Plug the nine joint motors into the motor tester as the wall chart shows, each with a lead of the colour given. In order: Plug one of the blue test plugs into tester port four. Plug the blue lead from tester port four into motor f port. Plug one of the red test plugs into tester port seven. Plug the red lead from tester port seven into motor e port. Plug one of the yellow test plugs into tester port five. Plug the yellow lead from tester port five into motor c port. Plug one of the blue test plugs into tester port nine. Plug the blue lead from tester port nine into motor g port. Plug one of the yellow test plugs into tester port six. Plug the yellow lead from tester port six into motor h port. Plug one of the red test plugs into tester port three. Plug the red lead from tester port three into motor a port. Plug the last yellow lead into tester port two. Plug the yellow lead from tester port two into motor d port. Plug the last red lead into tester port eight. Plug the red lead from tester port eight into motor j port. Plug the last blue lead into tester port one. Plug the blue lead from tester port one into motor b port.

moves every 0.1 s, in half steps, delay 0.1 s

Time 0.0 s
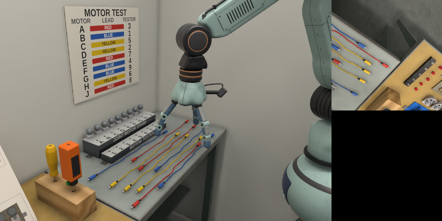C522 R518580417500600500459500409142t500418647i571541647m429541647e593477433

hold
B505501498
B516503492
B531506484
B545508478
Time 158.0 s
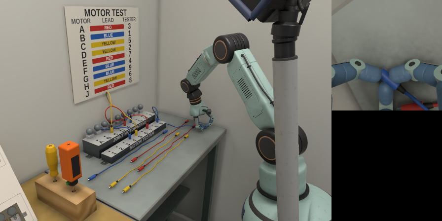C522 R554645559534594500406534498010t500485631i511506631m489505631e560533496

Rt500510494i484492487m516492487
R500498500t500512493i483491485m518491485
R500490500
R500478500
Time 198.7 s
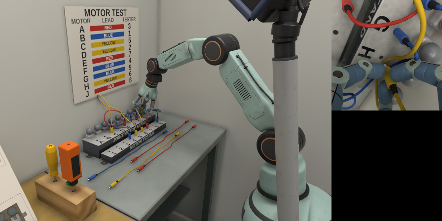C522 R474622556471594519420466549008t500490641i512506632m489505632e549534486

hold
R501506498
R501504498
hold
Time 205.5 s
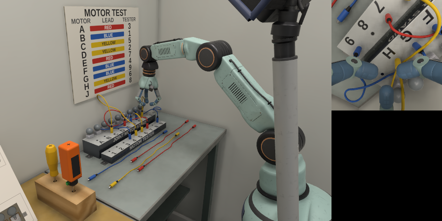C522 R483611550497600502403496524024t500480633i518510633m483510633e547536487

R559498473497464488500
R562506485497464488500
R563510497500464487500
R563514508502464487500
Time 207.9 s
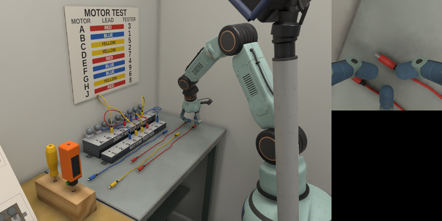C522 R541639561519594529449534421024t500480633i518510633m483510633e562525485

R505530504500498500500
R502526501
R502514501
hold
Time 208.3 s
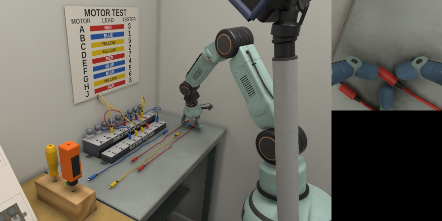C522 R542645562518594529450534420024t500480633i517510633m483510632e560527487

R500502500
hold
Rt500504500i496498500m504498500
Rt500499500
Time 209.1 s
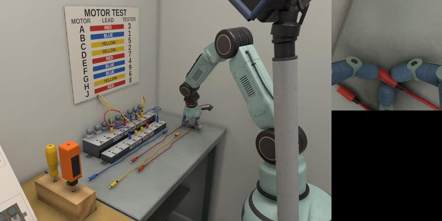C522 R542645562518594529450534420017t500480633i512507633m487507632e560527488

Rt500507496i493496494m507496494
Rt500512493i486492488m514492488
Rt500515490i482490483m519490483
Rt500513492i483491485m518491485
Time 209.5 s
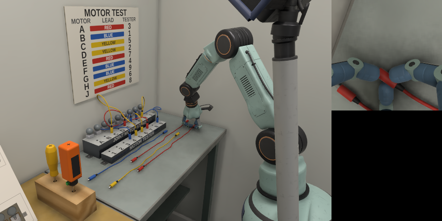C522 R542645562518594529450534420012t500482631i511505631m488506631e560527488

hold
Ri483492486
R500500500
R499492497
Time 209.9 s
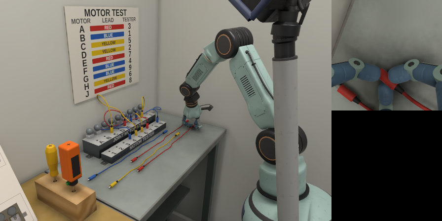C522 R542645562518594529450534420011t500483632i510505631m488505631e560527487

R496478494
R488460483
R483452474
R487468481
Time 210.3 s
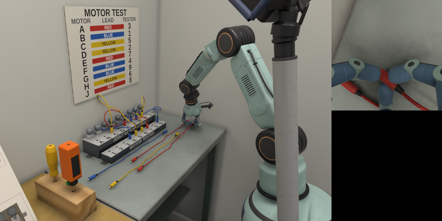C522 R541640561518594529450534420011t500483632i510505631m488505631e562525484

R496490494
hold
hold
hold
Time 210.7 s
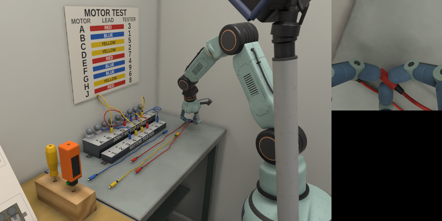C522 R539636558518594529450534420011t500483632i510505631m488505631e562523481

Rt500506503i483493487m518492486
Rt500507506i488495492m512495492
hold
Rt500505502
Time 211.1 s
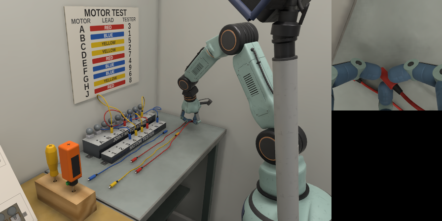C522 R539636558518594529450534420010t500485637i511504631m488504631e562523482

Rt500504501i487497491m513497492
Rt500505502
hold
hold
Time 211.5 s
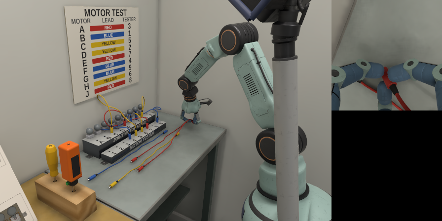C522 R539636558518594529450534420008t500488641i511504632m488504632e562523482

hold
hold
hold
R494490495499504502500
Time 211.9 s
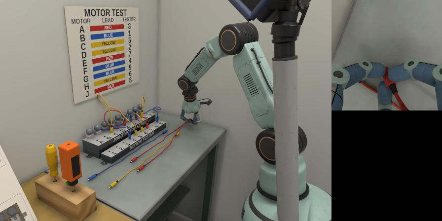C522 R539636558518594529450534420008t500489642i511504632m487505632e562523482

R488478488496508503500
R475460477493518505500
R465444468490526506500
R457430460489530508500
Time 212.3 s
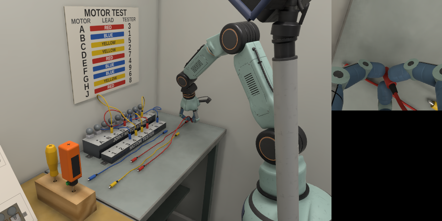C522 R536631555518595525444531423008t500489642i511504632m487505632e563522479

R454426456489534510500
R453424455488534512500
R454424458488534512500
R454426456489534513500
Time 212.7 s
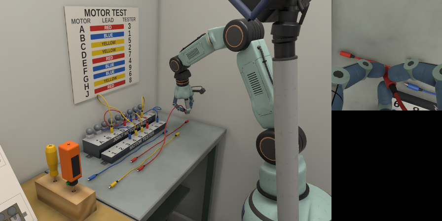C522 R526616546516598514425521437008t500489642i511504632m487505632e565518474

R452428453489536513500
R448440451491534514500
R444456449493534514500
R441476443493534514500
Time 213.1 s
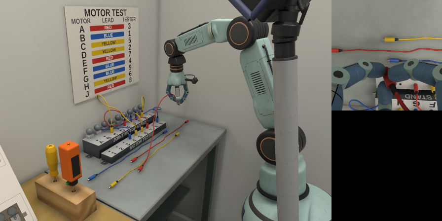C522 R516601535509600504410510458008t500489642i511504632m487505632e566516469

R435490436493534514500
R432504434495534515500
R430510433497534516500
R430512433499534517500
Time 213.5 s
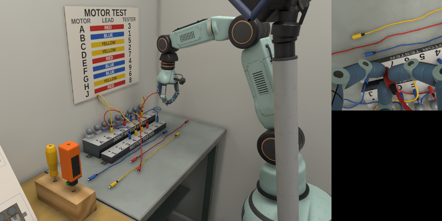C522 R500598520497600499401497485008t500489642i511504632m487505632e566515465

R431512432499534517500
R429514431499534517500
R430514433500534518500
R432518439501534516500
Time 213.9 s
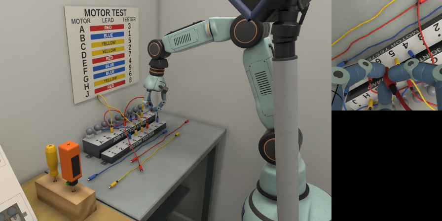C522 R486600506487599501401487508008t500489642i511504632m487505632e566514462

R432522448503534517500
R434536471503534517500
R438550495504532515500
R443560513507530514500
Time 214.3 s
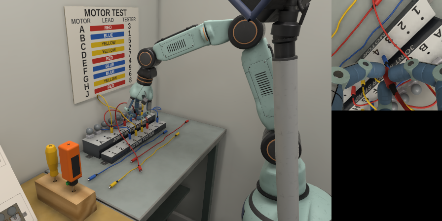C522 R471606495476597508409475533008t500489642i511504632m487505632e562515460

R454562522506526512500
R468558520505516509500
R480554515502508505500
R489548508501502503500
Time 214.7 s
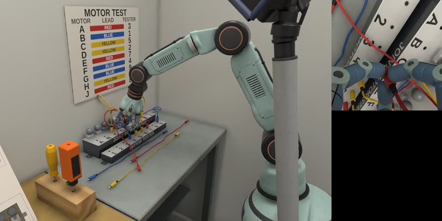C522 R461618499471594516419467548008t500489642i511504632m487505632e552521462

R493538505
R496522503
hold
hold
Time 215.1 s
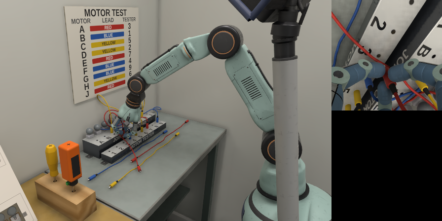C522 R459626500470594516419466549008t500489642i511504632m487505632e548524464

hold
hold
R501514503499500502500
R501526503
R502526501499500502500
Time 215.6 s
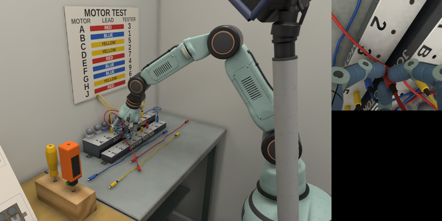C522 R459628500470594516420466549008t500489642i511504632m487505632e548524464

R501520498
R500512500
hold
hold
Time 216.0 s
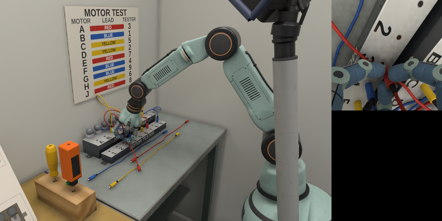C522 R459632500469594516420465549008t500489642i511504632m487505632e547525465

R500502500
hold
hold
R500504500
R500508500
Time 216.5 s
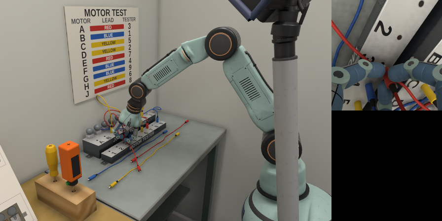C522 R459632500469594516420465549008t500489642i511504632m487505632e547525465

R500510500
R500510500
R500510500
R500510500
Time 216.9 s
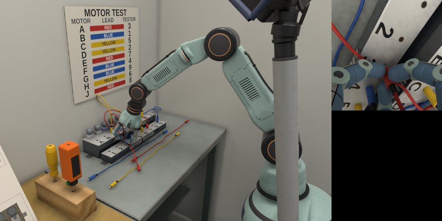C522 R459633500469594516420465549008t500489642i511504632m487505632e546526465

R500512500498500499500
R500514500497500496500
R500516500496500494500
R500516500496500494500
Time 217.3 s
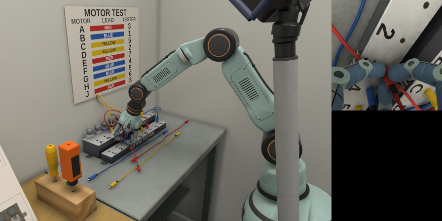C522 R459634500471594515419467549008t500490642i511505632m488505632e545526466

R500516500
hold
hold
hold
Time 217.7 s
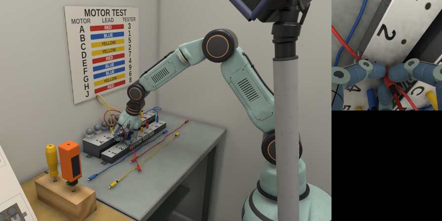C522 R459634500472595515419468549008t500490642i511505632m488505632e545527466

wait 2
R499512502495500493500t500492491i504505501m498504501
R496508503491500487500t500489489m497504501
R493504505489500481500t500490488i505506501m496504501
R492496507490500480500t500497497i503503501m497504501
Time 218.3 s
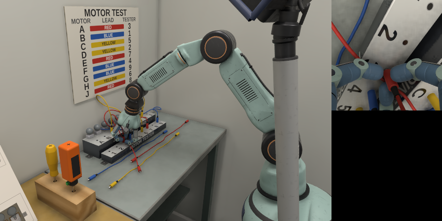C522 R459635500476596512417473550015t500484634i514507632m487507632e543528467

R493496505493500483500t500502501i501500500m497503501
R496496505494500488500t500503503i499499500
Rm498502501
hold
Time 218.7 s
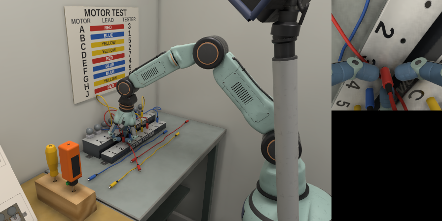C522 R458634501489599507415487551020t500482631i516510633m484509632e538533468

Rt500500501
Rm499501501
hold
Rt500505500i496497500m503498501
Rm504498500
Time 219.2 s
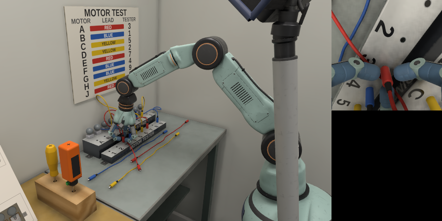C522 R458634501489599507415487551019t500483633i515509633m484509633e538533469

R498502499t500505500i496497500m504497500
R498502499t500499500i496497500m505497500
Rt500499500i500500499
Rm505497500
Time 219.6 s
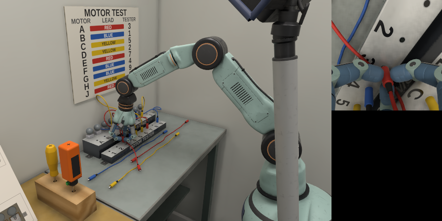C522 R458634501489599507415487551010t500487633i511507633m489507633e538534469

Rt500504497i494497496m505497496
Rt500511493i486492490m512493489
Rt500515489i480489483m518490482
Rt500513491i483490486m515491486
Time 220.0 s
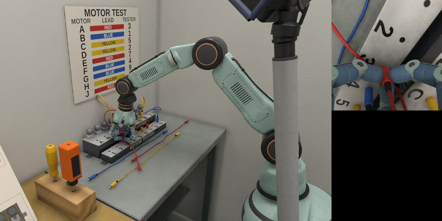C522 R458634501489599506415487551007t500487632i510506632m491505632e538534469

Rt500515490i482489485m517491485
Rt500516488i480488482m519490482
Rt500517487i479488481m520489481
hold
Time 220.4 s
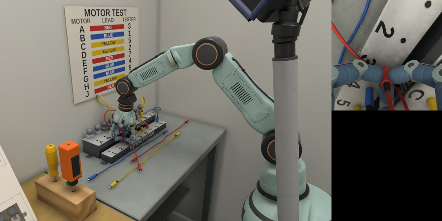C522 R458634501489599506415488551006t500487632i509506632m491505632e538534469

hold
R497504501
R499508502
R499512502
R499516502
R500518500
R498520499
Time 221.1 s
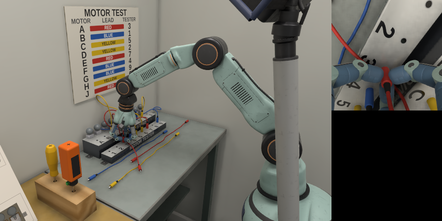C522 R458635501489599507415487551007t500487632i509506631m491505632e538534469

R497524501
R499524502
hold
hold
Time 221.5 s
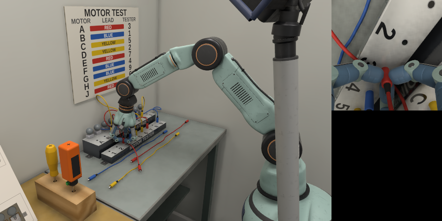C522 R458636501489599507415487551007t500487632i509506631m491505631e537534469

hold
R500514500t500515490i481488484m518490484
R499508502t500506495i491494492m508495492
R499502502t500496499i503501499m496502499
R500494500t500493501i508504501m492505501
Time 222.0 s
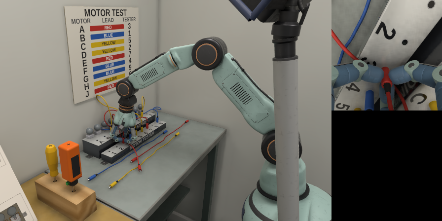C522 R458636501489599507415487551007t500487632i509506631m491505631e537534469

R503478499t500492502i509505502m491506502
R505464498500502500500t500496501m492506502
R509456495496506498500i502501501m494504502
R513452491495512496500
